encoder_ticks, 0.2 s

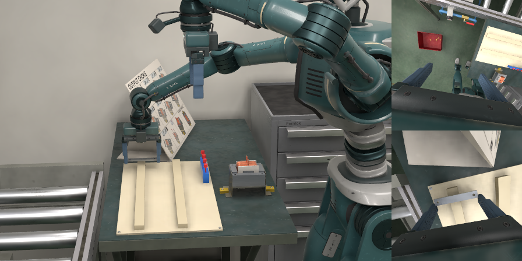R joints 76 39 -105 46 -85 65 -82, 570 -417 33, 1 -8 -100, -100 0 -1, 95. L joints 135 46 -111 96 -58 100 -133, 430 234 442, 0 0 -100, 0 -100 0, 110. Torso joints 480. Base. Camera 515 1585 788, -6 -95 -31, -100 6 -1
2913,2493,848,2566,1078,2791,1111,95,3584,2568,788,3135,1383,3186,536,110,480,0,0,2048

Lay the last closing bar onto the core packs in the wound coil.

2955,2543,813,2713,1054,2789,1209,85,3583,2570,787,3140,1380,3183,537,110,483,0,0,2048
